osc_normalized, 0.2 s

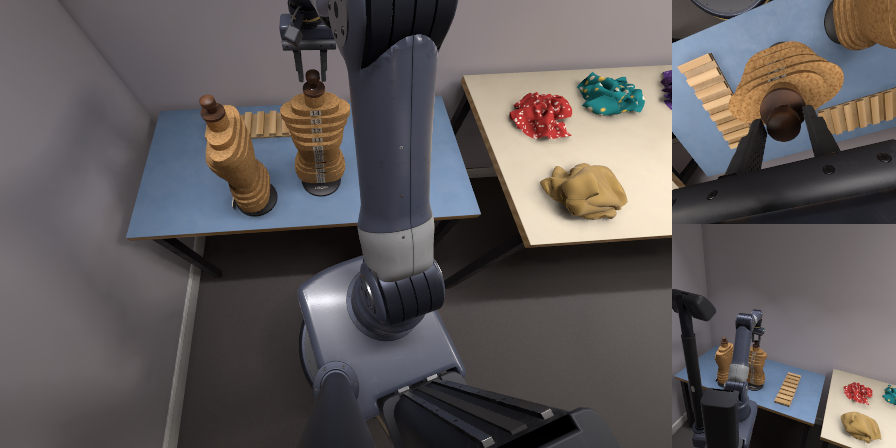R 579 -9 437, 0 0 -100, 29 96 0, 42. Base. Camera -1 134 876, 40 -14 -91, -33 -94 0

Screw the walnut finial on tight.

[0.003, 0.000, -0.001, -0.002, 0.000, -0.002, 0.96, 0.000, 0.000, 0.000]
